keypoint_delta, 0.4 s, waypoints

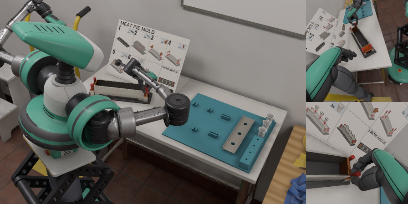R -16 1026 1367, 4 100 2, 62 -4 79, 6, tips 15 35 124, 24 53 125, 7 57 125, -10 42 59, -22 40 54. L -458 876 1540, -5 97 -24, -98 0 21, 96, tips 15 12 123, 21 -106 124, 4 -106 125, -13 -107 122, -28 -104 102. Base. Camera 1105, 1 63 78, 100 -2 0

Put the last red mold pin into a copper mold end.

R500513500502501505495501496t500506498i500499499m500496499r500500500l501500501 L500500500 B500500500
